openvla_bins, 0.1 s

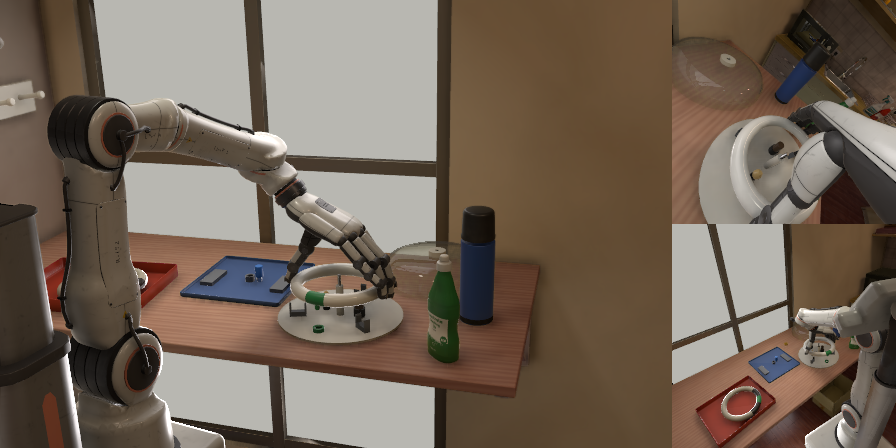R 8 117 1528, 5 96 29, 96 3 -27, 136, tips 27 -37 164, 32 168 168, 4 168 176, -20 161 170, -46 160 137. Base. Camera 1433, -3 -95 -31

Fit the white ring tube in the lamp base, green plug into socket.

128 133 130 128 128 128 255 128 128 128 128 128 128 128 128 128 128 128 128 128 128 128 128 128 128
